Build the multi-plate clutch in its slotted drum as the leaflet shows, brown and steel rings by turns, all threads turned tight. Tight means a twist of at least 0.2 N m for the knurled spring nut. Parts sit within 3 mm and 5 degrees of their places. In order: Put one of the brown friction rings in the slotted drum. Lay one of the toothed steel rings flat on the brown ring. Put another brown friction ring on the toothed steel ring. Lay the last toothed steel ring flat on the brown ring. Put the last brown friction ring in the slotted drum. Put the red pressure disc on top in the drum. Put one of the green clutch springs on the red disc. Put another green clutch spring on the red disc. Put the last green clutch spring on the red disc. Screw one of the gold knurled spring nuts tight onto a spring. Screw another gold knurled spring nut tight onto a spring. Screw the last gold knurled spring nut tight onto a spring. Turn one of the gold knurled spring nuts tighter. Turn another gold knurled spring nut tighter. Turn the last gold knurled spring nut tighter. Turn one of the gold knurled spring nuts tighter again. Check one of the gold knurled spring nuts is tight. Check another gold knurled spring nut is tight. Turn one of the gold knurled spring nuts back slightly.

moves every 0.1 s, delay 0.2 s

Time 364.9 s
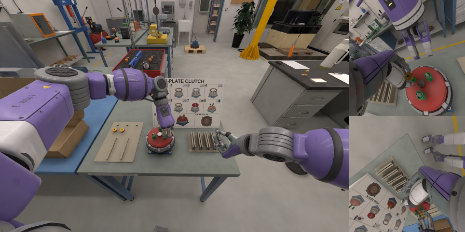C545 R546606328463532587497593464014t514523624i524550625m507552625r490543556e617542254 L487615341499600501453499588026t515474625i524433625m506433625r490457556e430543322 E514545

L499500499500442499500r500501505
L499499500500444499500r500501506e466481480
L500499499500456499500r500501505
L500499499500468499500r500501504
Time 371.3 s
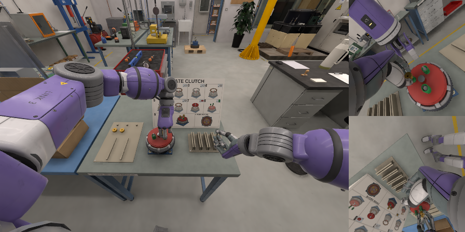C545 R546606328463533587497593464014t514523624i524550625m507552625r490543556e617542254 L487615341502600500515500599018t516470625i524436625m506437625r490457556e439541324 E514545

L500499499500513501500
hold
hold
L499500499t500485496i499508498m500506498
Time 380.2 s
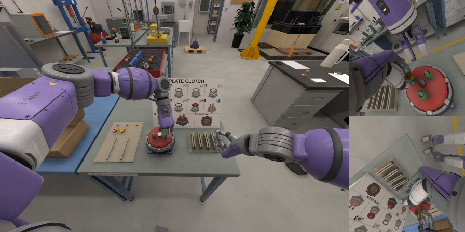C545 R546606328463533587497593464014t514523624i524550625m507552625r490543556e617542254 L488615341499600500463500593026t515474624i524434625m506433625r490457556e431541322 E514545

L499500500500443499500t499500500r500502506e458487479
L499500500500447500500r500503507
L500499500500456499500m501499500r500502506
L501498500501468499500
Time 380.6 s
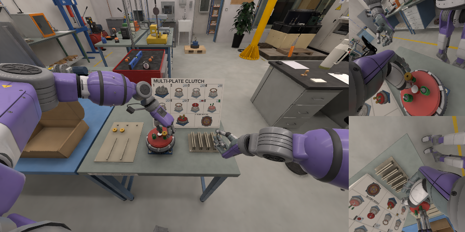C545 R546606328463533587497593464014t514523624i524550625m507552625r490543556e617542254 L487615341499600500407499536028t516475624i524432625m506432625r490458559e412537314 E514545

L500500499501476499500r500500502e498479497
L500500499500478500500
L500500499500479500500r500500501e503483500
L500501499500478500500
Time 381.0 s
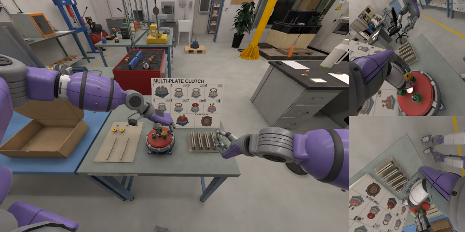C545 R546606328463533587497593464014t514523624i524550625m507552625r490543556e617542254 L487615341500600500401500486028t515475624i524432625m507431625r490460565e407529311 E514545

L500500499500477500500
L500500500500476500500
L499500502500475500500
L499500502500474500500
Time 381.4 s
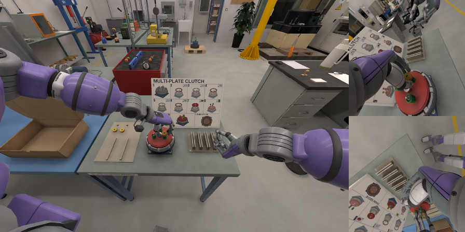C545 R546606328463533587497593464014t514523624i524550625m507552625r490543556e617542254 L487615341499600500410499457028t515475624i524432625m507431625r490460566e406527310 E514545

L500500501500465500500e502518501
L501500500501452500500
L501499500501444500500e526520517
L501500500501442500500
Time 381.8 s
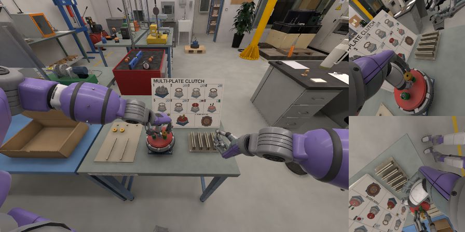C545 R546606328463533587497593464014t514523624i524550625m507552625r490543556e617542254 L487616341499600499434499425028t515475624i524432625m507431625r490460566e404536309 E514545

L501500500501441500500e545517524
L501500500500441500500
L501500500500441501500e549519518
L500501499499442502500e547513515
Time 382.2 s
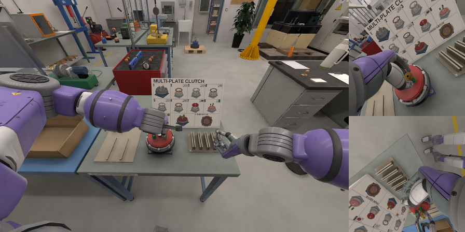C545 R546606328463533587497593464014t514523624i524550625m507552625r490543556e617542254 L487615341501600500509500400028t515475624i524432625m507431625r490460566e417544316 E514545

L500501498499457502500e536503511
L501499499500480501500
hold
hold
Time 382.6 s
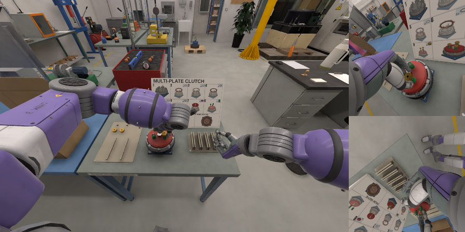C545 R546606328463533587497593464014t514523624i524550625m507552625r490543556e617542254 L487615341501600500575500434028t515475624i524432625m507431625r490460566e433549321 E514545

L500501500499501501500t500498500i500502500m500501500
Lt500494500i500505500m500505500
L500500500499501500500i500505500
Lt500495500i500506500m500505500
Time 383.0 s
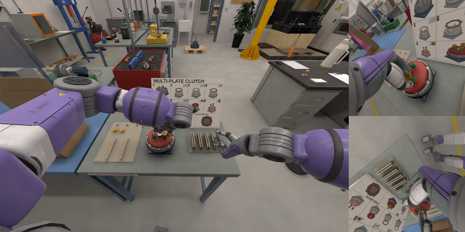C545 R546606328463533587497593464014t514523624i524550625m507552625r490543556e617542254 L487615341500600500578500437028t515475624i524433625m507432625r490460566e435549322 E514545

L500500500500501500500t500498499i499502499m500501499
L500500500500505500500t501491497i499505498m500504498r500500499
L500500500500523500500t501483495i498508497m499507497r500500497
L500500501500543500500t502479494i498511497m499509497e470484494
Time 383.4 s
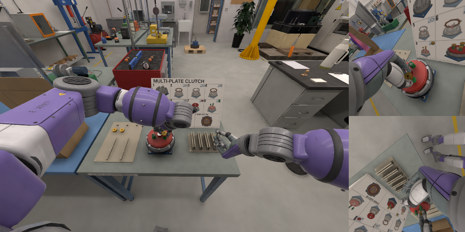C545 R546606328463533587497593464014t514523624i524550625m507552625r490543556e617542254 L487615341500600500577500436021t515472625i524436626m507436626r490460566e435548322 E514545

L500500500500554499500t502480494r500500497
L499499500500557499500r500500497e454480484
L499500500500560499500
L500500500500559500500t501480493r500500497e455482477
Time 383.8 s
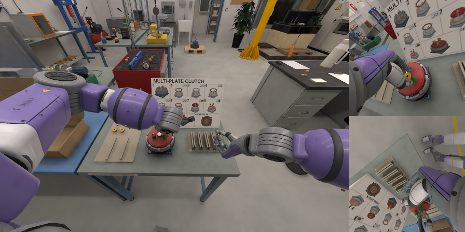C545 R546606328463532587497593464014t514523624i524550625m507552625r490543556e617542254 L487615341500600499537500407019t515470624i524437625m506437625r490460563e425544320 E514545

L500500500500559500500
L500500500499556499500r500499497e476479483
L499500500499546499500
L500499500500535499500
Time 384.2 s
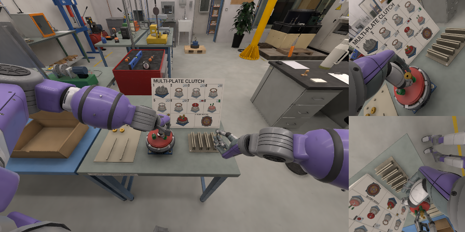C545 R546606328463532587497593464014t514523624i524550625m507552625r490543556e617542254 L487615341499600500455499411018t515470624i524437626m506437625r490460559e408536312 E514545

L500500499500528499500t502481494r500499499e509474506
L501500499499526499500
L500500500499522500500e525466512
L500499501500518500500m500509496r500499499e516482506
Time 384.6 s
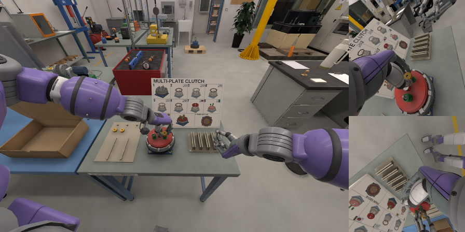C545 R546606328463533587497593464014t514523624i524550625m507552625r490543556e617542254 L487615341500600500414500448018t514470624i524437626m506436625r490459557e406527310 E514545

L500500501500515500500
L500499501500513500500
L500499500500513500500
L500499500500514500500
